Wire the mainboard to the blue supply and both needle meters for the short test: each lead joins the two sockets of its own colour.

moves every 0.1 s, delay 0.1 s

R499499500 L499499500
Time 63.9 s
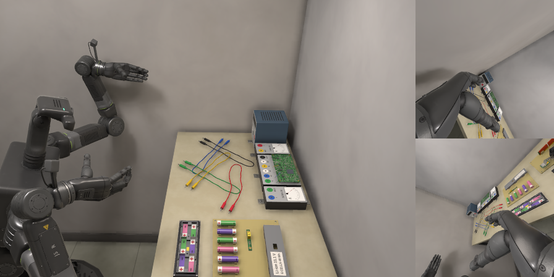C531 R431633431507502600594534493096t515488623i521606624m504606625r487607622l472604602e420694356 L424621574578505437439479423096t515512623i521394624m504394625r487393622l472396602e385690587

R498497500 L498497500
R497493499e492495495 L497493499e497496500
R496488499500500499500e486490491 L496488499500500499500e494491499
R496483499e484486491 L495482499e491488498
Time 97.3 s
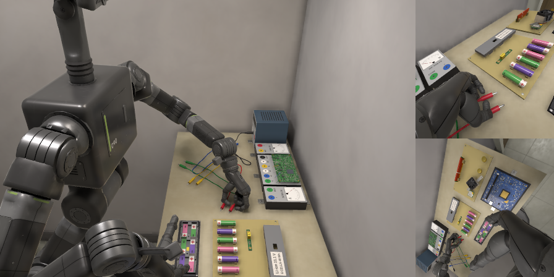C531 R484645371534529590517592464096t515488623i521606624m504606625r487607622l472604602e397651332 L522709466471591470412487546008t518470606i518436608m507456574r490460566l479461559e468653554

L500499501
L499499501t499501501i499499501
hold
hold
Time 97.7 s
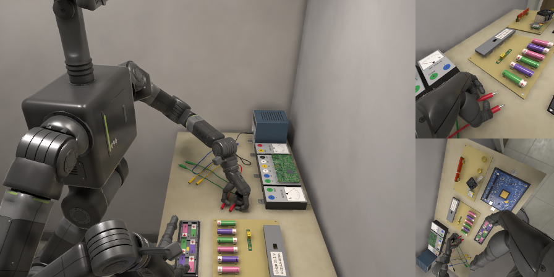C531 R484645371534529590517592464096t515488623i521606624m504606625r487607622l472604602e397651332 L522708467470591470412486546009t518470606i518436608m507456574r490460566l479461559e468653554

Li500499500
hold
L500500501t500495500i501505500
L500501501
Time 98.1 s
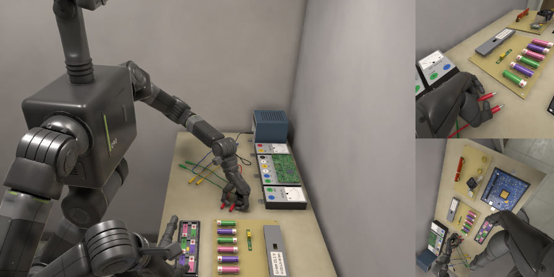C531 R484645371534529590517592464096t515488623i521606624m504606625r487607622l472604602e397651332 L522708467470591470412487546009t518470607i518436608m507456574r490460566l479461559e468653554

Li501505500
Li500505500
Lt499499500i500505500
Lt499498500i500505500
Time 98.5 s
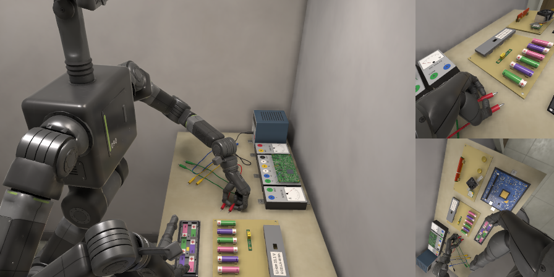C531 R484645371534529590517592464096t515488623i521606624m504606625r487607622l472604602e397651332 L522709467470591470412486546001t518466606i518443608m507456574r490460566l479461559e467653555

Lt499500500i500501500
Lt500498498i501503498m500500499r500500499
Lm500500498r500500498l500500498
Lt501496498i501505498m500500497r500500497
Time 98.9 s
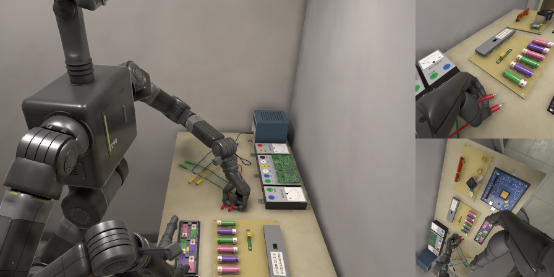C531 R484645371534529590517592464096t515488623i521606624m504606625r487607622l472604602e397651332 L522709467470591470412487546000t517466606i519444608m507456574r490460566l479461559e467653555

Lt501495498i501506497m500500497r500500497l501500497
Lm500500497r500500497
Li500505497m500500497r500500497l501499498
Lm500500497r500500497l501499498
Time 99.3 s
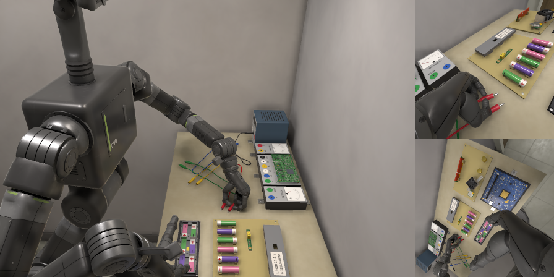C531 R484645371534529590517592464096t515488623i521606624m504606625r487607622l472604602e397651332 L522709467470591470412487546000t518466606i519445608m507456570r490460562l479461556e467653555

Li501505498m500500497l500500498
Lm500500497r500499497l500500498
hold
Lm500499498l500499498
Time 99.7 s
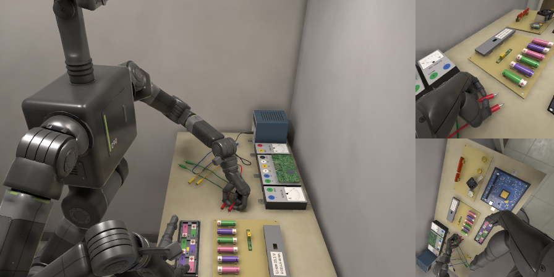C531 R484645371534529590517592464096t515488623i521606624m504606625r487607622l472604602e397651332 L522709467470591470412487546000t518466606i519445608m507456566r490460559l479460554e467653555

hold
Lr500499499l500499499
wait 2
L501497500
L501492501500499500500
